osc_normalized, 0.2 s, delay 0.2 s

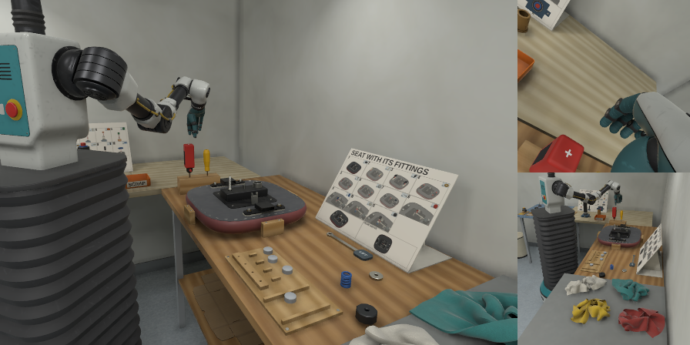R 681 -44 253, 0 0 -100, 76 65 1, 68, tips 15 5 124, 21 88 125, 4 89 125, -13 89 122, -27 91 109. Base. Camera -635 -788 473, 92 30 -26, 31 -95 2

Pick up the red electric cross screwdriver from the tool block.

[-0.015, 0.016, -0.042, 0.000, 0.000, 0.000, -0.42, 0.000, 0.000, 0.000, 0.000, 0.000, 0.000, 0.000, 0.000, 0.000, 0.000, 0.000, 0.000, 0.000, 0.000, 0.000, 0.000, 0.000, 0.000]
